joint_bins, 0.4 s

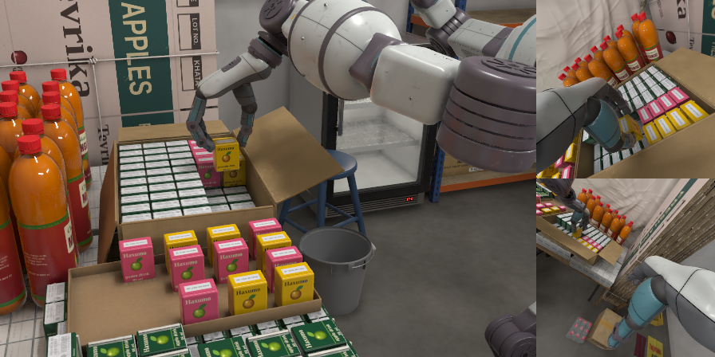R joints -25 79 107 119 96 -98 19, 451 -560 427, 0 0 -100, 100 0 0, 119, tips 21 -14 152, 30 130 154, 6 130 155. L joints 132 7 -85 85 59 -87 76, 811 -211 256, 2 -1 -100, -100 2 -2, 42, tips 21 -24 153, 34 -86 154, 9 -85 155. Torso joints 315. Base. Camera 992 775 622, -24 -88 -41, -96 26 0

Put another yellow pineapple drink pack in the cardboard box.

128 128 128 128 128 128 128 255 128 128 128 128 128 128 128 128 128 123 127 121 130 123 134 134 58 128 128 128 128 128 128 128 128 128 129 128 128 128
